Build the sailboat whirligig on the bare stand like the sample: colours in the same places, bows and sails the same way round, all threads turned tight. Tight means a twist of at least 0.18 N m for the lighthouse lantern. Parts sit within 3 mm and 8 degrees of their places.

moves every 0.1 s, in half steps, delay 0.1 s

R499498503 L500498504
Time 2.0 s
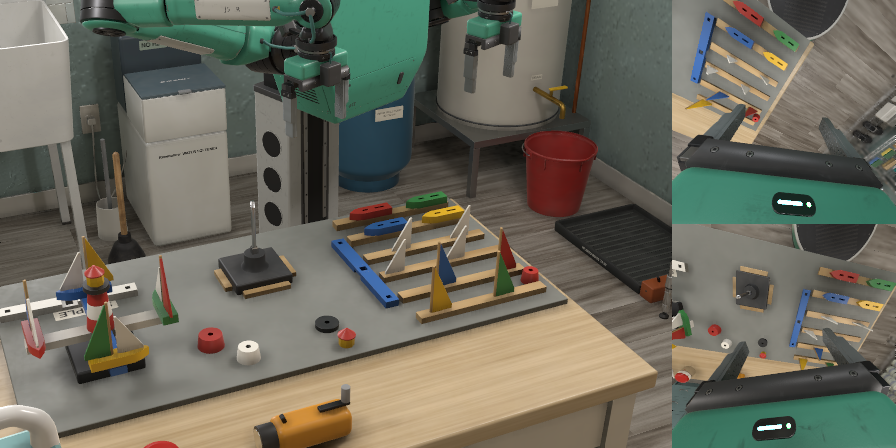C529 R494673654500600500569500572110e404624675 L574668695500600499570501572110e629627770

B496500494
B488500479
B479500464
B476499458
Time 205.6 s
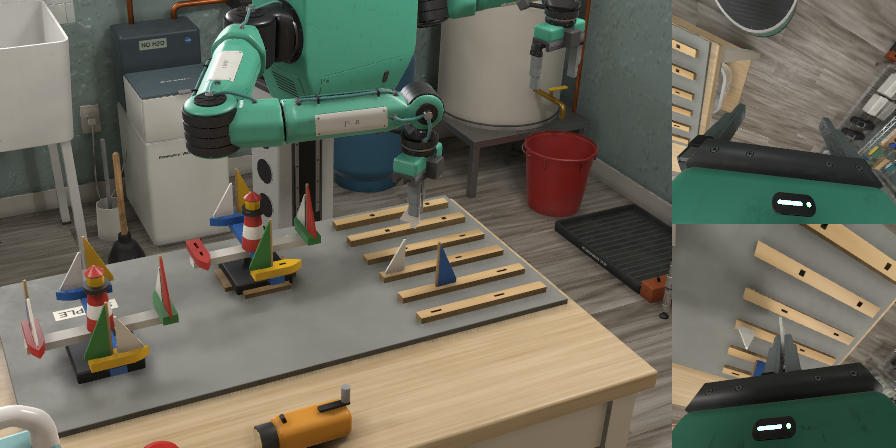C529 R539721664501600500556500583003e447671651 L618688752500600500578500563110e652650838

R436488458500568500500
R436488458500568500500e440488512
R434488459501568502500
R434486459501568502500
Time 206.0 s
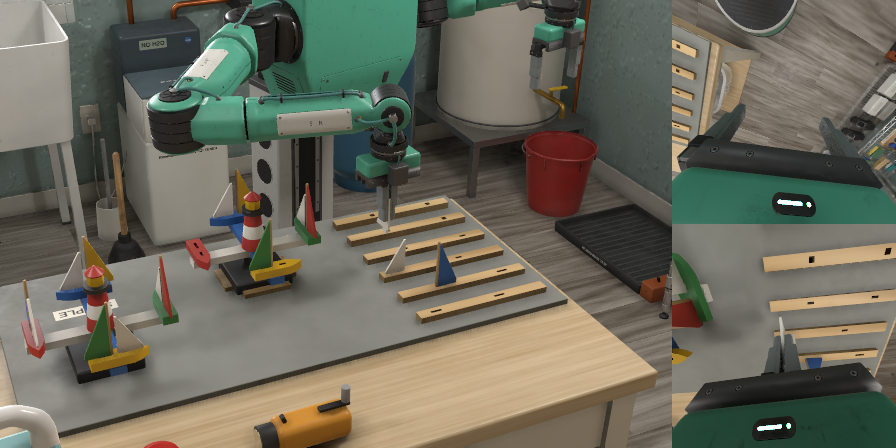C529 R527719655501600500587499550003e432669653 L618688752500600500578500563110e652650838

R436486458498568501500
R436488458498568501500
R436488458500568500500
R437486459500568500500
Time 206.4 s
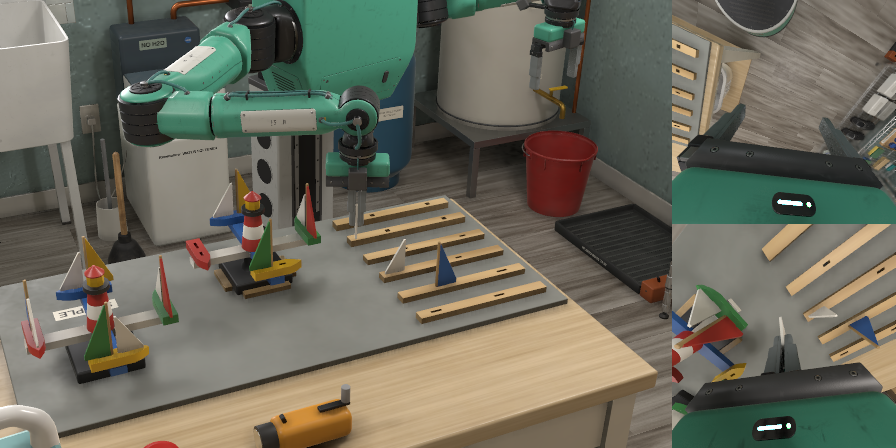C529 R513716646500600500600500501003e419668657 L618688752500600500578500563110e652650837

R435486460500568500500
R434488459498568501500e459490520
R436490458498566501500e463492520
R437490459500566500500e463494520
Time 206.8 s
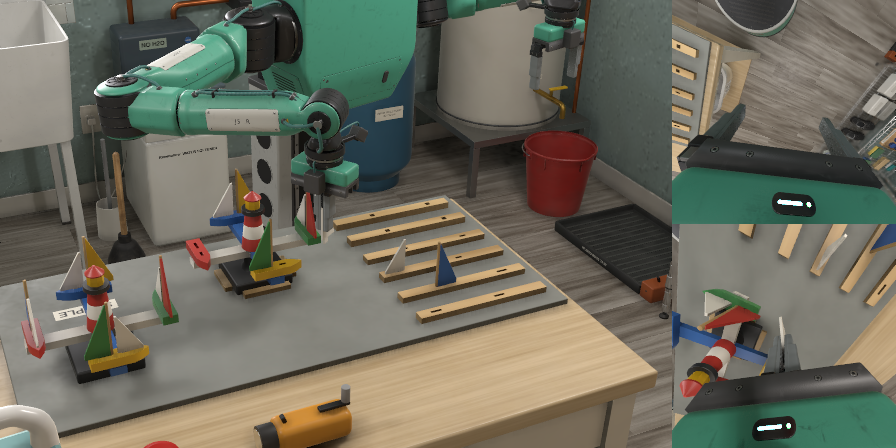C529 R497714635500600500584500445003e408667662 L618688752500600500578500563110e652650837

R441494464500560500500
R451496470498552501500
R467504482498536501500
R481510490500520500500
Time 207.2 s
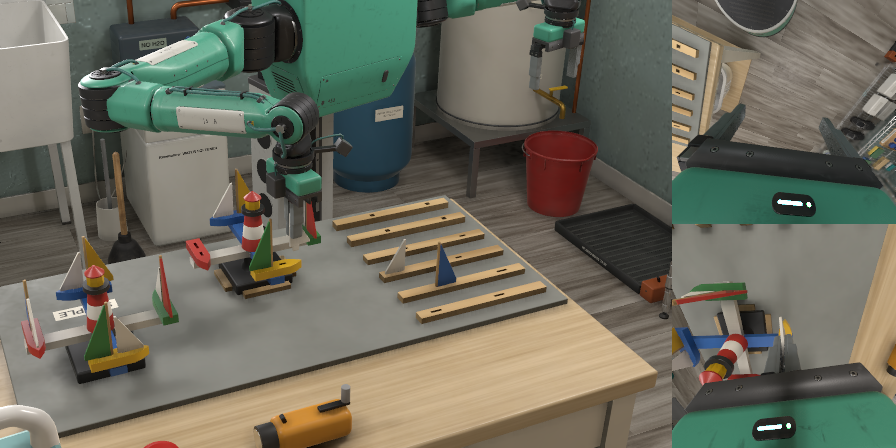C529 R485713627500600500551500414003e401666667 L618688752500600500578500563110e652650837

R494506497500508500500
R498502501
hold
R499498503
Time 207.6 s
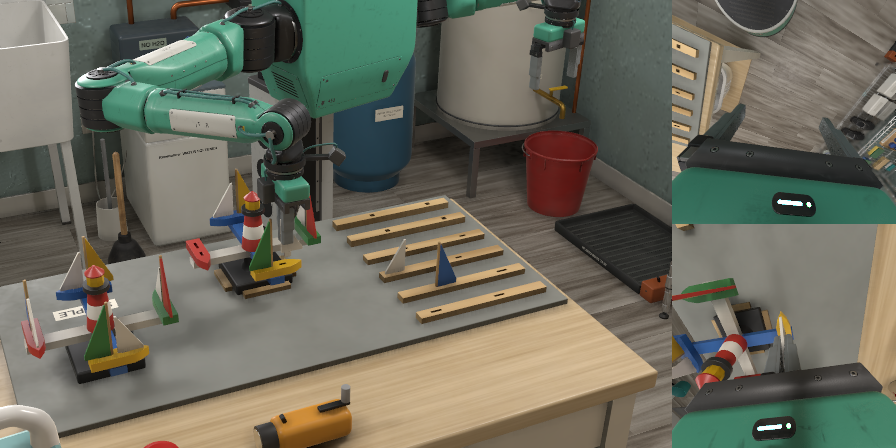C529 R483714625500600500543500410003e399667668 L618688752500600500578500563110e652650837

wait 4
R502496504
hold
R500498504
hold
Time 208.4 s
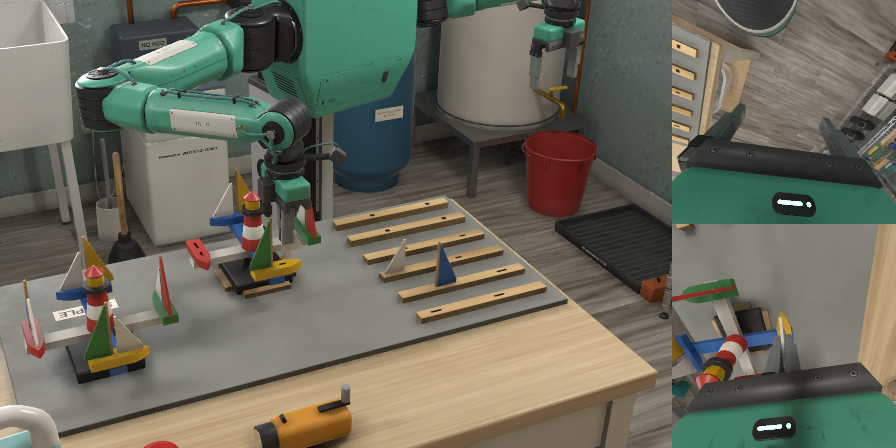C529 R483714625500600500543500410003e399667667 L618688752500600500578500563110e652650837

hold
R490500499500502500500
R483502494
R486502496501500497500
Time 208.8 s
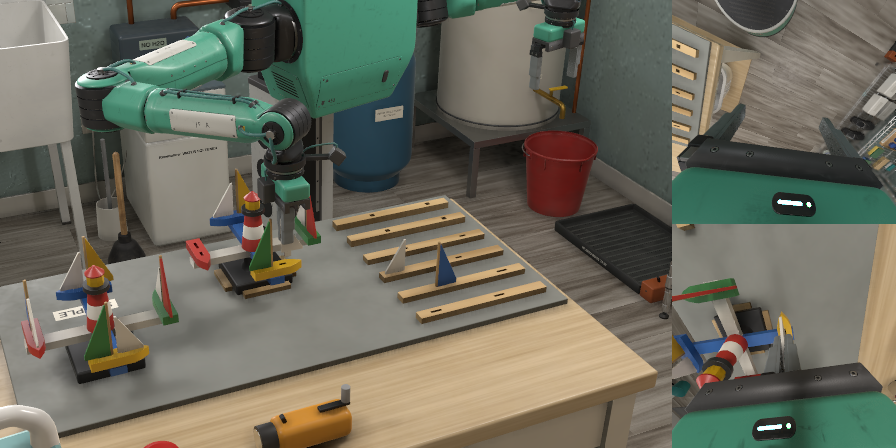C529 R482714625500600500542500409003e399667668 L618688752500600500578500563110e652650837

R496504500
R499508503500500500500
R501510502
R501512502
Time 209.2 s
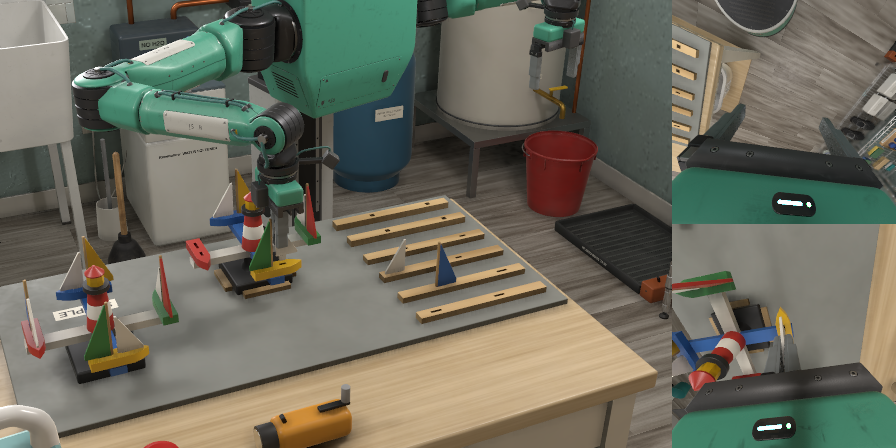C529 R480716624501600500542500409003e398667669 L618688752500600500578500563110e652650837

R499512503
R499508503
hold
hold
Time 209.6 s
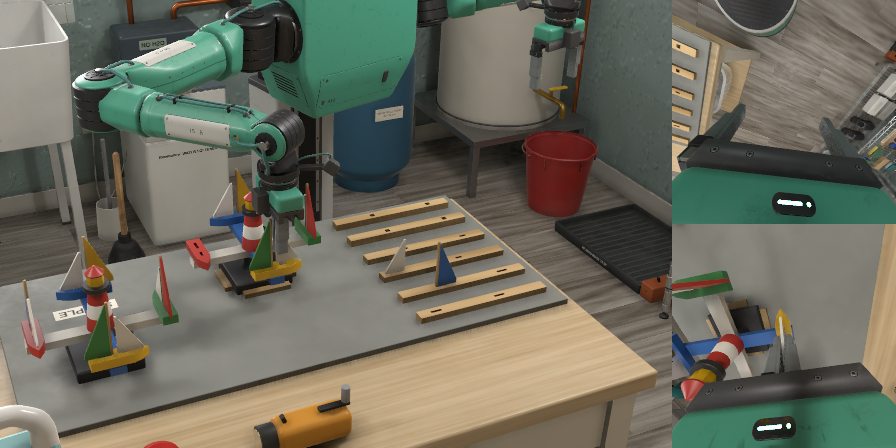C529 R480719624501600500542500409003e398667669 L618688752500600500578500563110e652650837

hold
R499502503
R499506503
R499506503
R499502503500500500513
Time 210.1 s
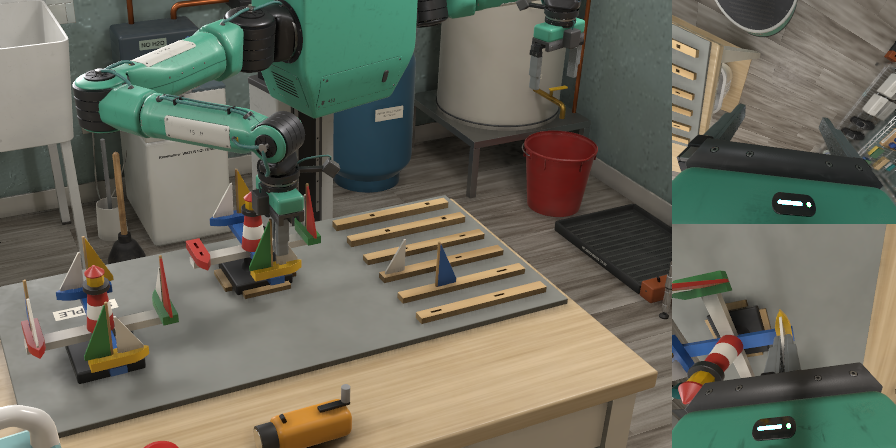C529 R480720624501600500542500409003e398668669 L618688752500600500578500563110e652650837

hold
hold
hold
R501496502
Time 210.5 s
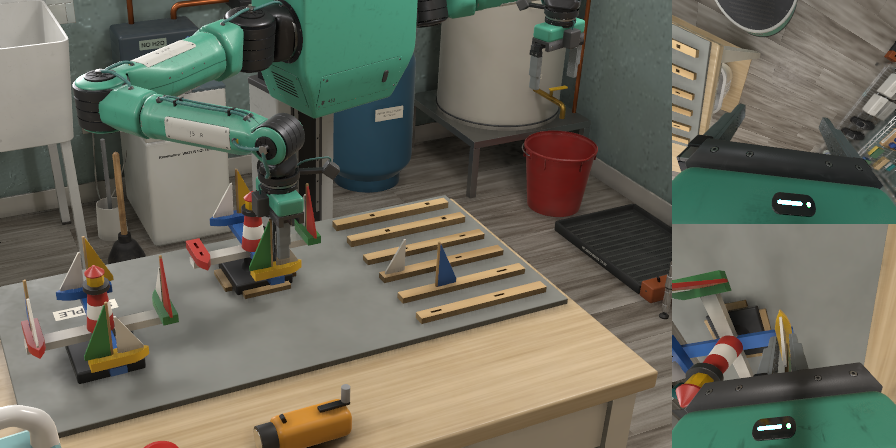C529 R480720624501600500542500409016e398668669 L618688752500600500578500563110e652650837

R501480502
R499462503
R499438503
R501420502
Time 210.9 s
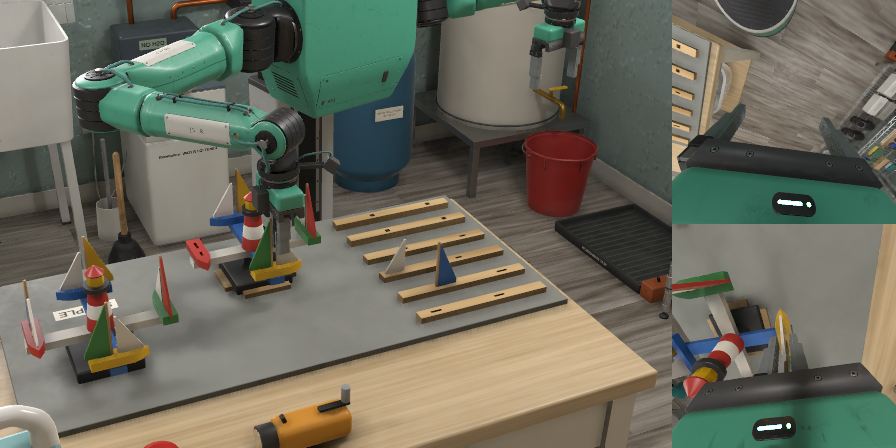C529 R480717624501600500542500409016e398667669 L618688752500600500578500563110e652650837

R505414504
R510420506e519482489
R527452515e525486484
R547488524500500500512e534496479
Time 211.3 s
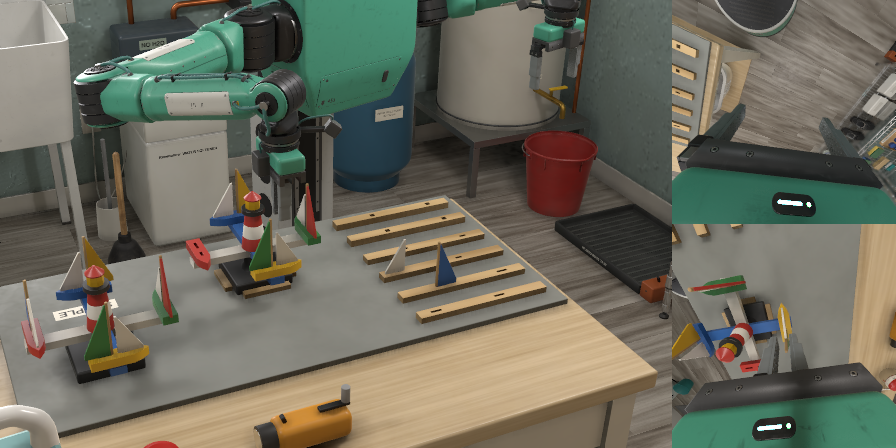C529 R481699625501600500542500409016e400664667 L618688752500600500578500563110e652649837

R570518532e545504473
R584532536e554502470
R587538541e558508468
R587536541498500501500e565512469
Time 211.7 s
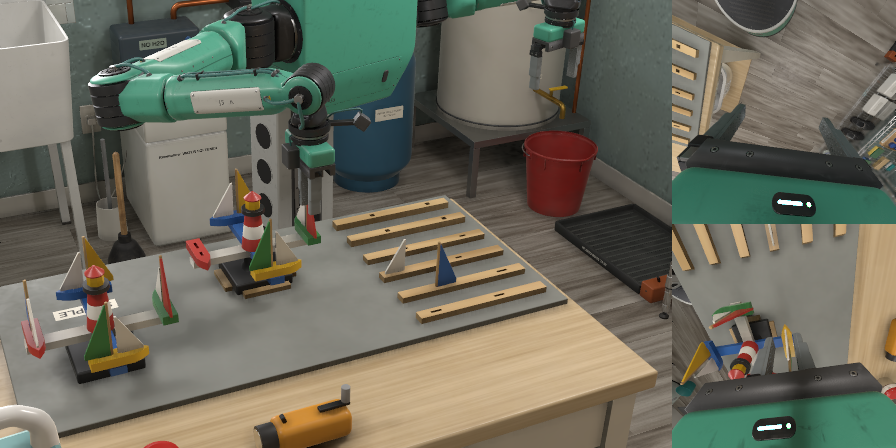C529 R495702631501600500542500409028e409664662 L618688752500600500578500563110e652650837

R587538541e570516470
R589538542e571514472
R588538540e575512475
R586538540
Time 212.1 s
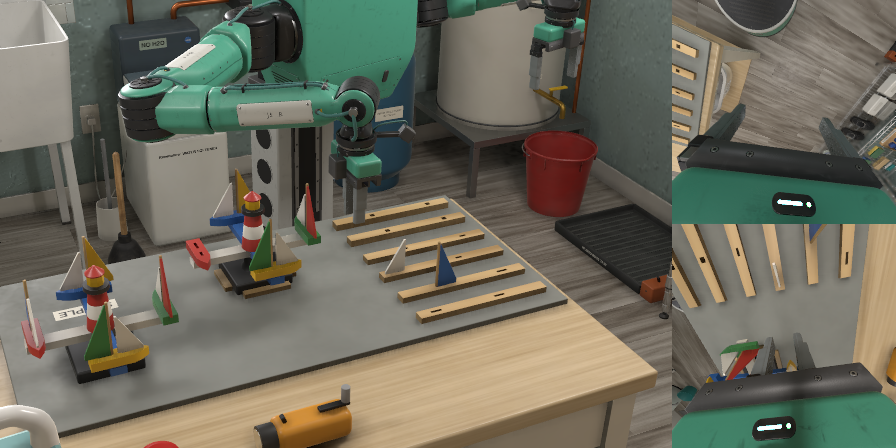C529 R512709638500600500542500409028e423666656 L618688752500600500578500563110e652650837

R578542537
R566548532
R538548520
R516540507
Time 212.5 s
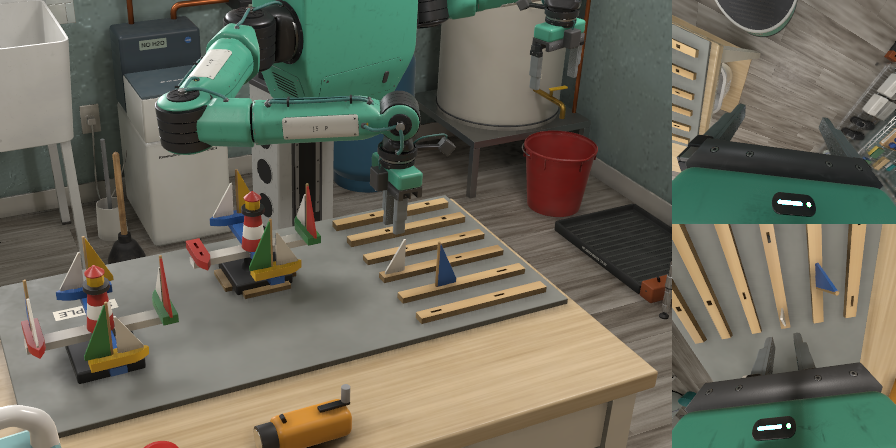C529 R532720647500600500542500409028e439670652 L618688752500600500578500563110e652650837

R501522502
hold
hold
hold
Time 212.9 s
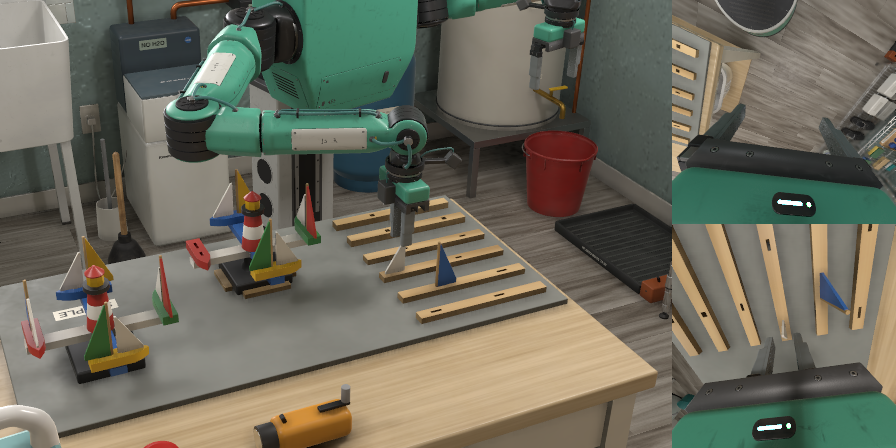C529 R534726648500600500542500409028e440673652 L618688752500600500578500563110e652650837

R499510503
R498524501
R496536502
R498540501
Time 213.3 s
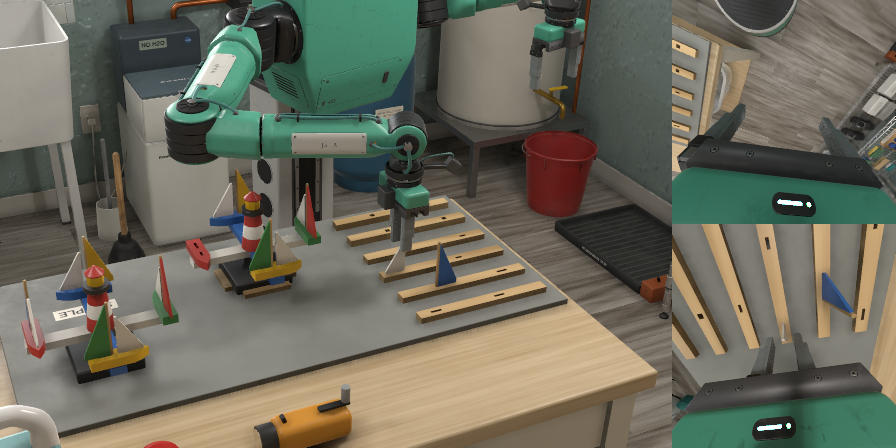C529 R534729648500600500542500409028e440674652 L618688752500600500578500563110e652650838

R498534501
R498524501499498498500
R499514503
R499506503500500500472
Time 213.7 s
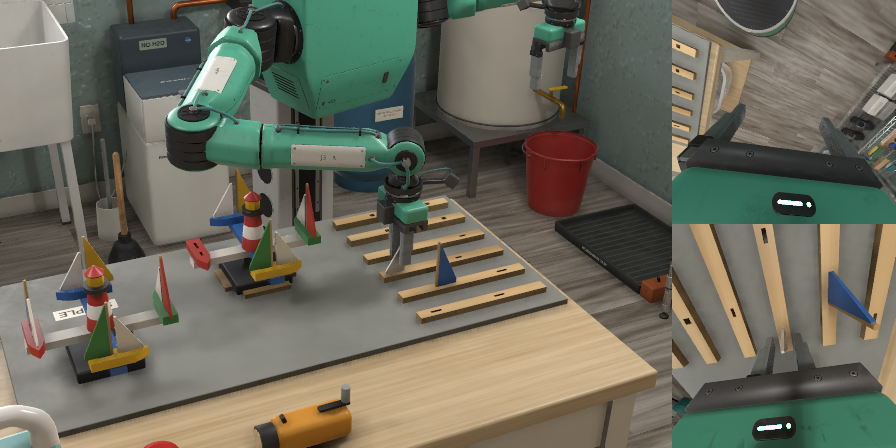C529 R534736648501600500543499410028e440677652 L618688752500600500578500563110e652650837

R498500501
hold
hold
R498496501
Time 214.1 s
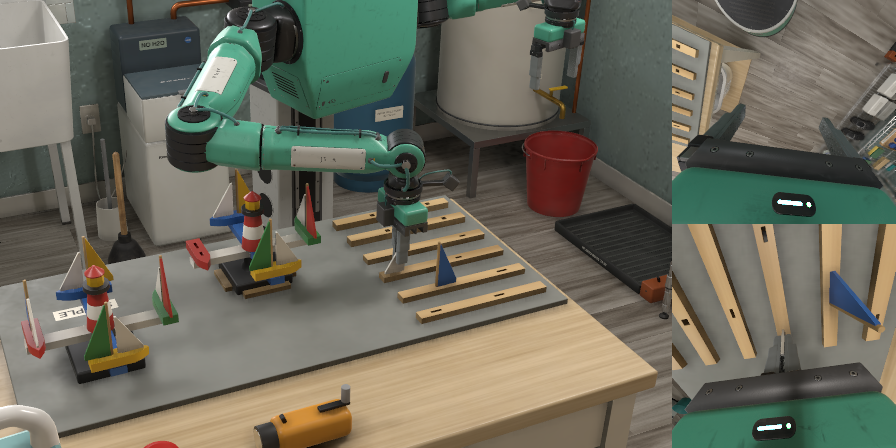C529 R534737648501600500543500410003e440678652 L618688752500600500578500563110e652650837

R498480501e504486498
R496458502
R487440501500494500500
R471430498500486500500
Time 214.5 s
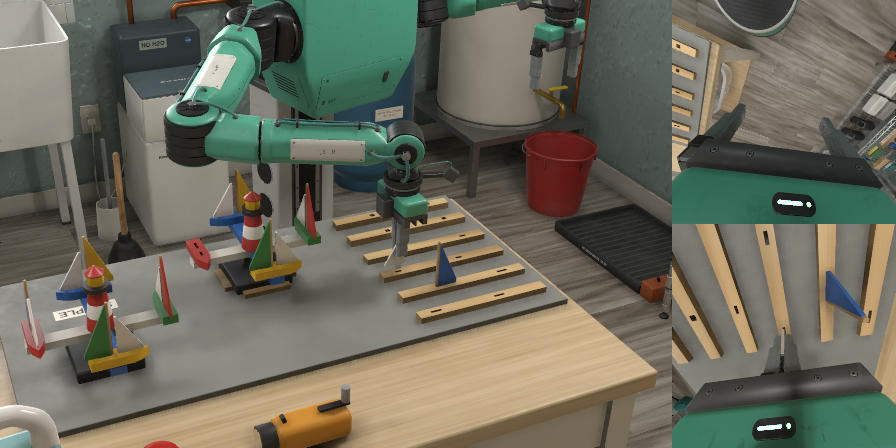C529 R533731648501600500543500410003e440675652 L618688752500600500578500563110e652650838

R442436493500472500500
R417446486500458500500
R403450485500452500500
R400448484500452500500
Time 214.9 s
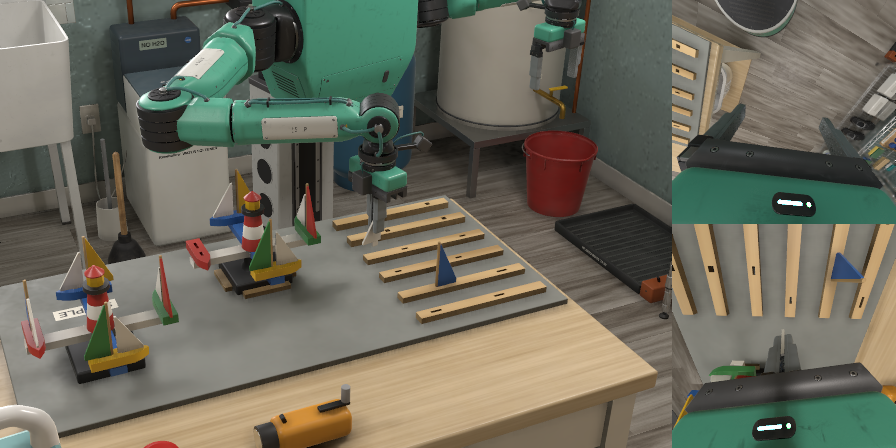C529 R522720646501600500560499420003e428670654 L618688752500600500578500563110e652650838

R400450484500450500500e415476533
R400450484501450502500
R401448486501450502500
R401450486500450500500
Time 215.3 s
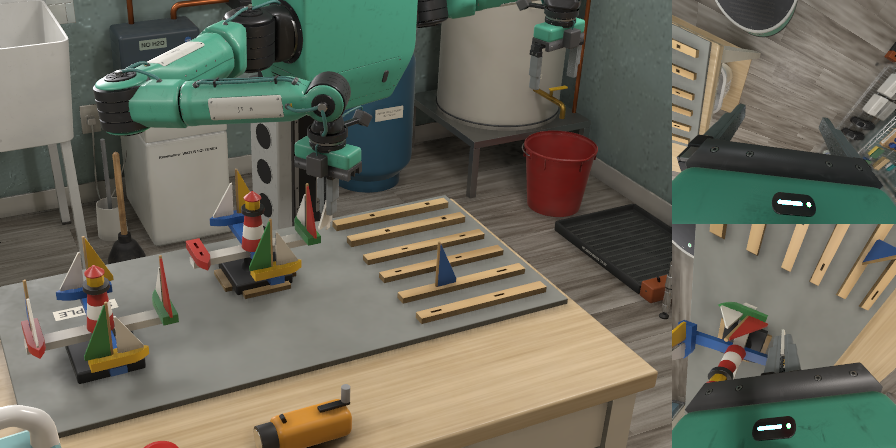C529 R500709642501600500585499448003e409666662 L618688752500600500578500563110e652650838

R401450486500450500500
R403452485500450500500
R410464486498454501500
R421480489499460503500
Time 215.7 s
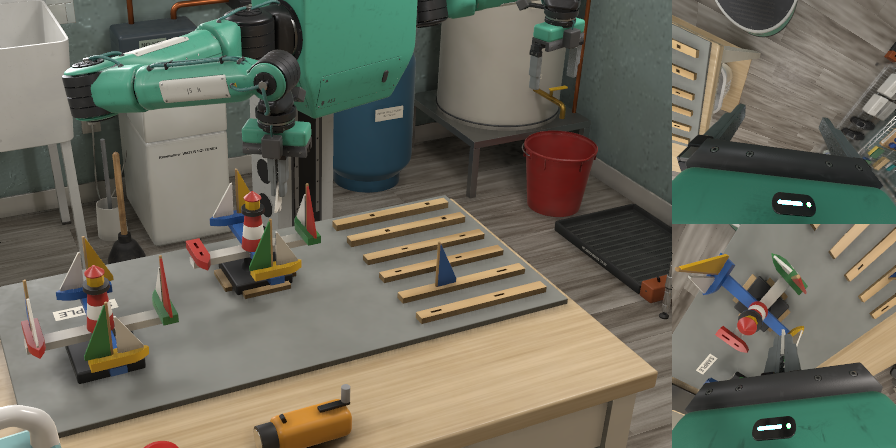C529 R476697638502600500599498487003e393664672 L618688752500600500578500563110e652650837

R443494492501472502500
R466504496500482500500
R473510497498486501500
R471514498498486501500
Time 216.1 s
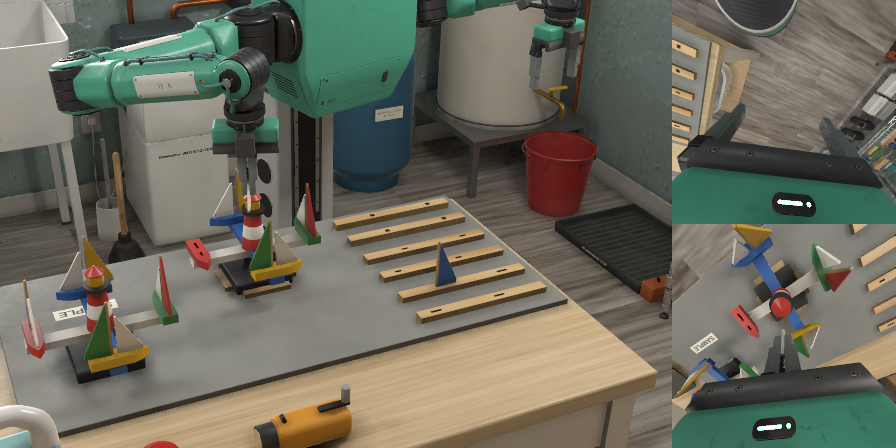C529 R465697636501600500600499507003e385664679 L618688752500600500578500563110e652650837

R454526495500478500500
R434542493500468500500
R424554490500464500500
R426556490498464501500
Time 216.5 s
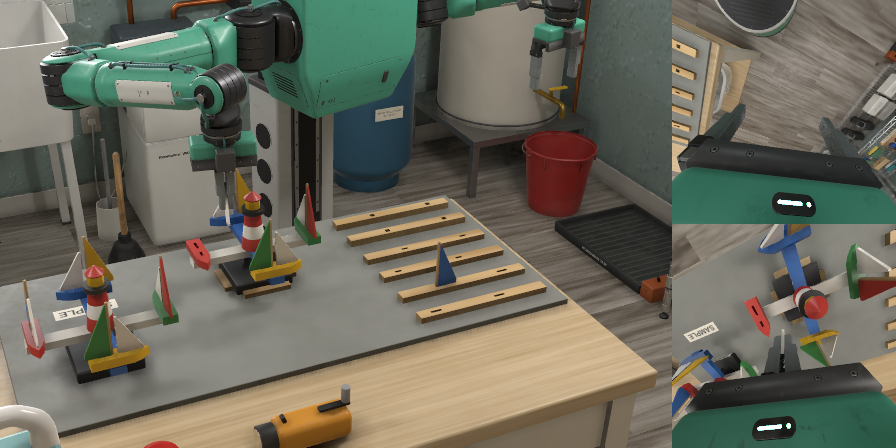C529 R456703635501600500597499523003e379664686 L618688752500600500578500563110e652650837

R449546494498474501500
R471532498500486500500
R488516500500494500500
R496506502
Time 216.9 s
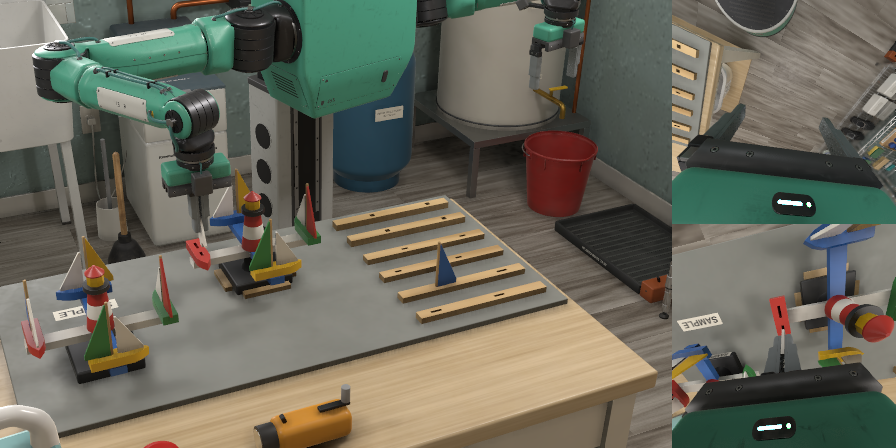C529 R444714632501600500591499542003e373663694 L618688752500600500578500563110e652650837

hold
hold
R502500504498498501500
R502506504
R500510504
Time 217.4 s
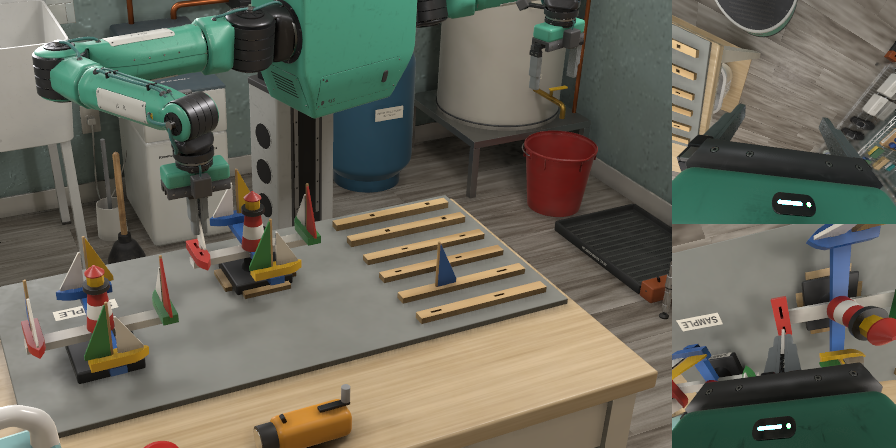C529 R444715632501600500591499543003e373663694 L618688752500600500578500563110e652650837

R499510503
R499510503
R499512503
hold
